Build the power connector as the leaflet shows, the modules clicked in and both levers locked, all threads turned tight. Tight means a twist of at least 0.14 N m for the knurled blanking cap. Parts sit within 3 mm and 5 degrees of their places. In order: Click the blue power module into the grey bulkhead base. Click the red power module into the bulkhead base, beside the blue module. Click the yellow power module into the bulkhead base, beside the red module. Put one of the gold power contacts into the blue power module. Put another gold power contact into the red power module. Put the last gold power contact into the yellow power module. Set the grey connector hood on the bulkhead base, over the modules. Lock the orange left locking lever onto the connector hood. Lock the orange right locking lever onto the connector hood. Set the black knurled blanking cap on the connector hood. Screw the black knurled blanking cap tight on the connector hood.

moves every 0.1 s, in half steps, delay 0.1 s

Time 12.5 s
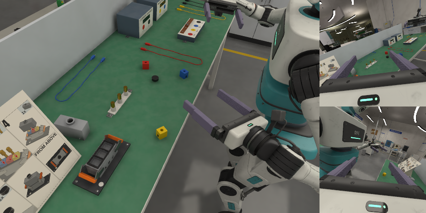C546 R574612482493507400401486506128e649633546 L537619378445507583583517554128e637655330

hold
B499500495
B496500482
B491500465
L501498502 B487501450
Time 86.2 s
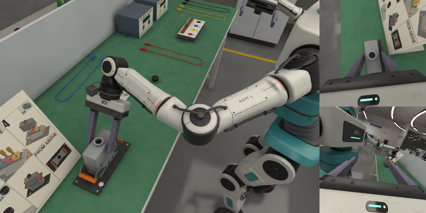C546 R611612493460507409409486539128e703633528 L458664363479586453409500541080e529612345

hold
L496504491506500498500
L490510475514500495500
L485514460520500491500
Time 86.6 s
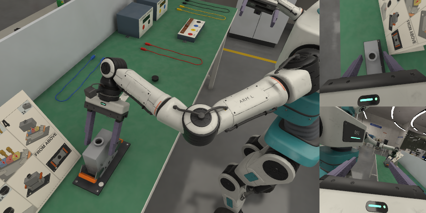C546 R611612494460507409409486539128e703633528 L457666360481588457409500541080e529611343

L478514450528500488503
L477522448530500487500
L478530450528500488500
L481542462523500491500
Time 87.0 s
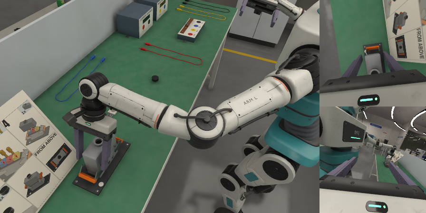C546 R611612493460507409409486539128e703633528 L452671349490597477409501541083e530609341

L485552471515500494500
L491546480509500496500
L494532487506500498500
L496518491504500499500
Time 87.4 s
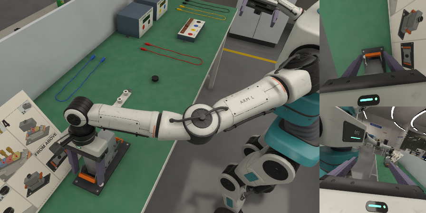C546 R610612493460507409409486539128e703633528 L450680344494599487409500541083e528611346

hold
hold
L500500500498500501467
L500500500
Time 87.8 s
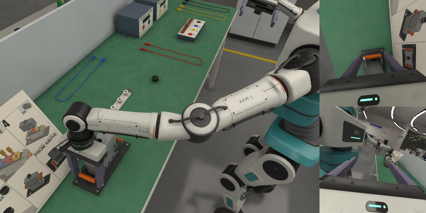C546 R611612493460507409409486539128e703633528 L450681344494599487409500541083e528611346

hold
hold
hold
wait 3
L501492497492500503500
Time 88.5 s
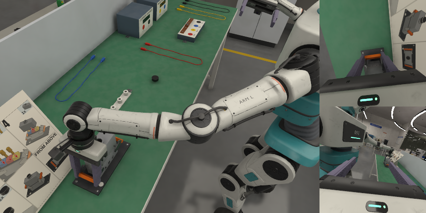C546 R610612493460507409409486539128e703633528 L449681344494599487409500541062e528611346

L501484497481500508500
L502478499474500511500
L503472501472500512500
L503468505474500511500
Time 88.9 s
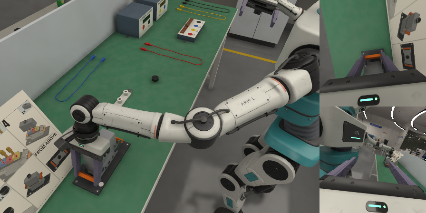C546 R610612493460507409409487539128e703633528 L449679344487595472409500541062e531611341

L505466507474500511500
L507468510474500511500
L507464514476500511500
L507470514486500507500
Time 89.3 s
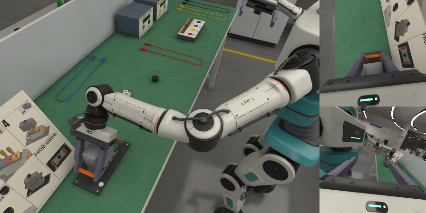C546 R610612493460507409409487539128e703633528 L450674345478584451409500541062e530612342

L507476514492500503500
L505488507
L506486508
L506486508
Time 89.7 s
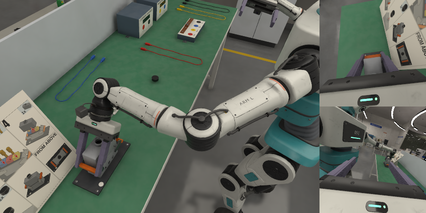C546 R610612493460507409409487539128e703633528 L451671346476581447409500541062e530612342

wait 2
L505490504
L502500499498500501518
L501500497
hold
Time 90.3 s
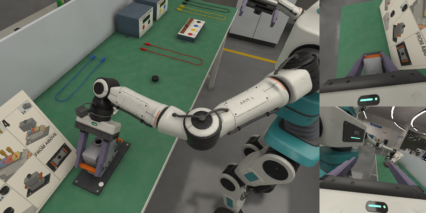C546 R611612494460507409409486539128e703633528 L451671346476581446409500540074e530612343

L501502502500502500500
L502504503
L509504520
L517504539498500501500
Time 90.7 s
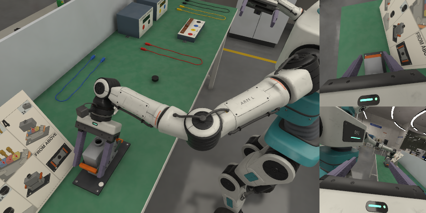C546 R611612493460507409409486539128e703633528 L451671348476581446409500541080e530612342

L525504558
L530504569496500501503
L531502573
L532502575497500502500
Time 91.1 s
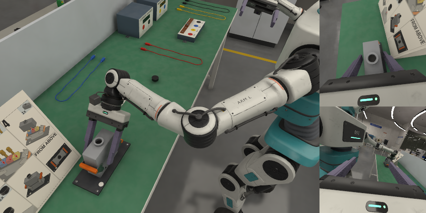C546 R611612493460507409409486539128e703633528 L458672362475579445409500541083e529616347

L534504574e488506535
L533508572496498501500e487498541
L525522558e487498538
L518538541497500499500e492500530
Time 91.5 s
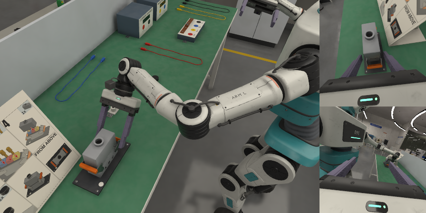C546 R611612493460507409409486539128e703633528 L465675377474577442409500541083e526616356

L511534524e495504521
L507524517500500500500
L503512508
hold
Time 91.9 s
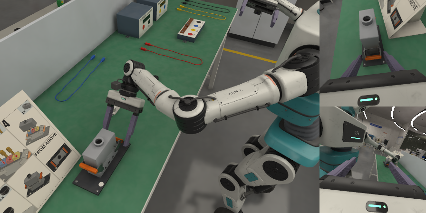C546 R610612493460507409409486539128e703633528 L467680381474577441409500541083e526618359

hold
L500500500500500500467
hold
hold
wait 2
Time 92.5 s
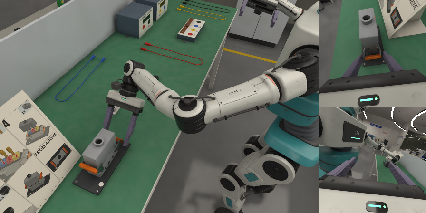C546 R610612493460507409409486539128e703633528 L466680381474577441409500541062e526618359

hold
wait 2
L503494501509500496500
L503486501519500492500
L502480499524500489500
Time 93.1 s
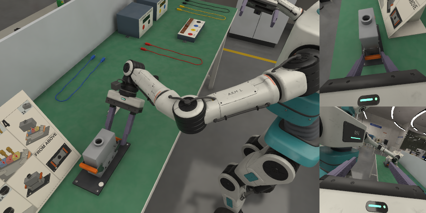C546 R610612493460507409409487539128e703633528 L466680381475580446409500541062e526616356

L502476496525500487500
L500472493527500486500
L499470491525500487500
L497470488524500489500
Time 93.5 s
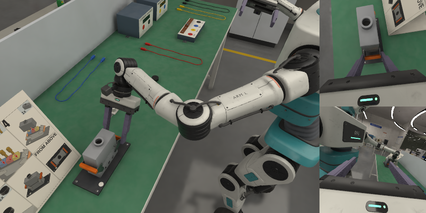C546 R610612493460507409409487539128e703633528 L466676381485593466409500541062e527612348

L495474486522500490500
L496476483515500494500
L496478483506500498500
L495484486
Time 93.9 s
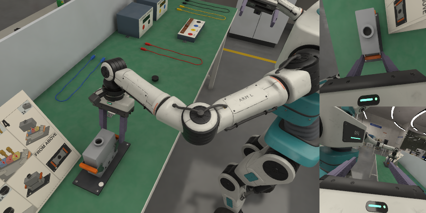C546 R610612494460507409409486539128e703633528 L465673379492598482409500541062e529609343

L498490489
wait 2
L499494496
L503498501497500502518
L503500501
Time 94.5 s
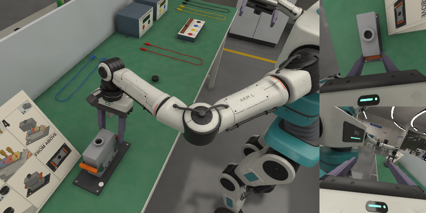C546 R610612493460507409409486539128e703633528 L465672379492598482409500541062e529609344

hold
hold
L500496500
L500474500500502500500
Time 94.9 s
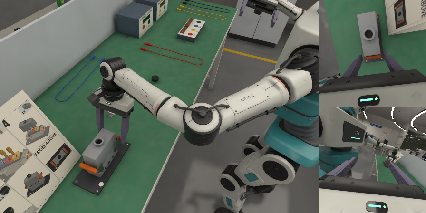C546 R611612493460507409409486539128e703633528 L466672379491598481409500541080e529609343

L501450509501504502478
L513452547503510508500
L528468590506516515500
L534486613509520523500
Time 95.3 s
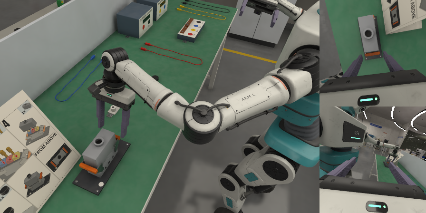C546 R611612493460507409409486539128e703633528 L468663386486598484411495546059e528608344

L534496620513522525500
L536502623514524524500
L538504622514524520500
L540508623512524511500
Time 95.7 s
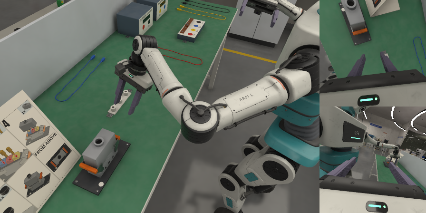C546 R611612493460507409409486539128e703633528 L476662413466594496424474559058e527612348

L542510622512524504500e487522555
L544512620508524494500e485518571
L547514618503524486500e485518588
L549518617498524479500e489516604
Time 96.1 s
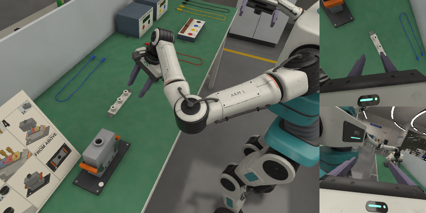C546 R611612493460507409409486539128e703633528 L486665440466594509435470570058e524616365

L551522613492524474500e497510619
L552526612488524472500
L552530608485522471500
L544532593487520477500
